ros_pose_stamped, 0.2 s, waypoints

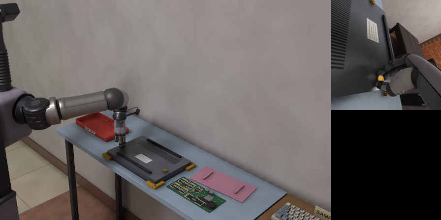R 438 -268 42, 0 0 -100, -83 -56 0, 9, tips 11 28 104, 20 49 105, 5 51 105, -9 36 47. Base. Camera -874 -1254 991, 78 45 -43, 51 -86 3
pose: {position: {x: 0.4384, y: -0.2685, z: 0.0420}, orientation: {x: -0.882, y: 0.471, z: 0.000, w: 0.002}}
gripper: {position: 0.0090}
thumb: {thumb_x: 0.0115, thumb_y: 0.0282, thumb_z: 0.1038}
index: {index_x: 0.0203, index_y: 0.0490, index_z: 0.1052}
middle: {middle_x: 0.0052, middle_y: 0.0505, middle_z: 0.1054}
ring: {ring_x: -0.0091, ring_y: 0.0359, ring_z: 0.0471}
base: {forward: 0.0000, left: 0.0000, turn_left: 0.000}

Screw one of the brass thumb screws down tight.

pose: {position: {x: 0.4391, y: -0.2676, z: 0.0417}, orientation: {x: -0.879, y: 0.477, z: -0.001, w: 0.002}}
gripper: {position: 0.0000}
thumb: {thumb_x: 0.0163, thumb_y: 0.0450, thumb_z: 0.0978}
index: {index_x: 0.0177, index_y: 0.0399, index_z: 0.1015}
middle: {middle_x: 0.0047, middle_y: 0.0390, middle_z: 0.0999}
ring: {ring_x: -0.0081, ring_y: 0.0345, ring_z: 0.0477}
base: {forward: 0.0000, left: 0.0005, turn_left: 0.000}
